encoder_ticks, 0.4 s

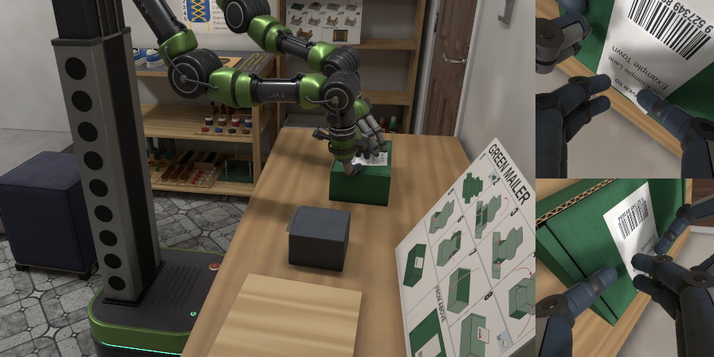R joints 12 26 68 8 -91 -78, 664 -220 906, 32 69 -66, 24 61 75, 14, tips 0 -16 146, 12 15 147, -12 15 147. L joints -34 48 32 -23 -76 -25, 706 -152 908, 51 -36 -78, -17 85 -50, 24, tips 0 20 145, 12 -21 147, -12 -21 146. Torso joints 695. Base. Camera 632 -1300 1378, -16 88 -44, 98 18 -1
2180,2346,2823,2144,1014,1159,14,0,-16,146,12,15,147,-12,15,147,1662,2591,2414,1783,1182,1766,24,0,20,145,12,-21,147,-12,-21,146,695,0,0,2048

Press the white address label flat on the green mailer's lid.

2182,2346,2802,2153,1023,1158,31,0,-33,150,12,15,146,-12,15,147,1662,2594,2402,1789,1195,1765,42,0,38,150,12,-22,147,-12,-21,146,693,0,0,2048
